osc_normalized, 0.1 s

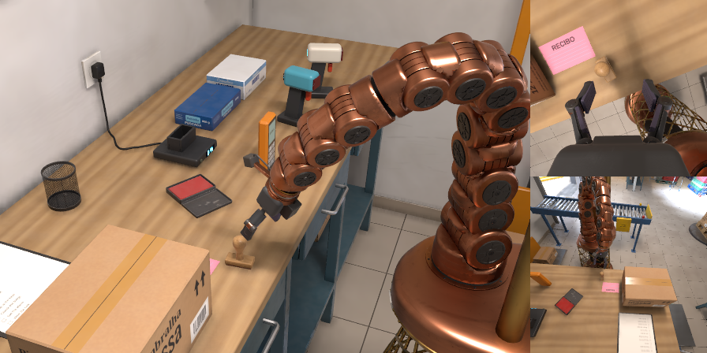R 478 175 108, 40 -15 -90, -35 -94 0, 76. Camera 102 1140 910, 30 -78 -55, -93 -37 2

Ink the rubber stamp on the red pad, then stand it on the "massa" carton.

[0.025, 0.053, -0.001, -0.005, 0.002, 0.024, -0.58]
